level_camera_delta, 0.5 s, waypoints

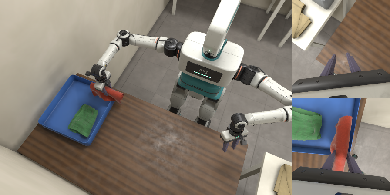R -290 1240 741, 5 100 7, 40 -8 91, 44. L 444 1196 327, 8 97 -25, -96 0 -29, 45. Base. Camera 1371, -2 87 48, 100 2 0

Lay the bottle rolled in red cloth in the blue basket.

R381502555493497504490 L500500500 B500500500
